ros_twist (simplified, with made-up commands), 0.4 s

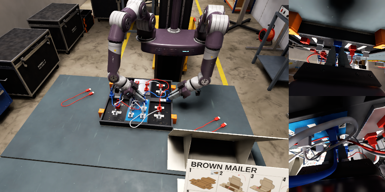R 425 -182 86, 1 70 -72, -100 2 1, 14. L 390 -11 82, -3 -73 -69, 100 -5 1, 14. Base. Camera 1189 -114 837, -72 -5 -69, -7 100 0

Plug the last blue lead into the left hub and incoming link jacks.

right_twist: {linear: {x: -0.002, y: 0.001, z: 0.026}, angular: {x: -0.02, y: 0.00, z: 0.02}}
right_gripper: {position: 0.001}
left_twist: {linear: {x: -0.002, y: -0.001, z: 0.000}, angular: {x: 0.00, y: 0.00, z: 0.00}}
left_gripper: {position: 0.000}
cmd_vel: {linear: {x: 0.000, y: 0.000}, angular: {z: 0.000}}
